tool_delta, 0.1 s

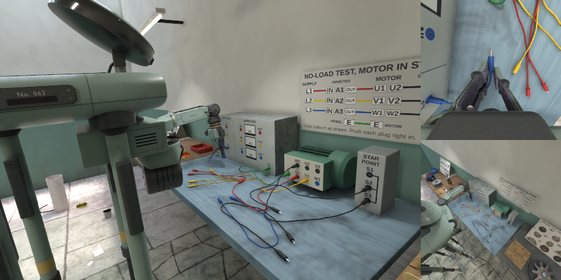R 29 356 1171, 12 99 -11, -69 0 -73, 11. Base. Camera 437, -2 23 97, 100 8 0

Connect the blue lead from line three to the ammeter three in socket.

R510496495505501471489 B500500500
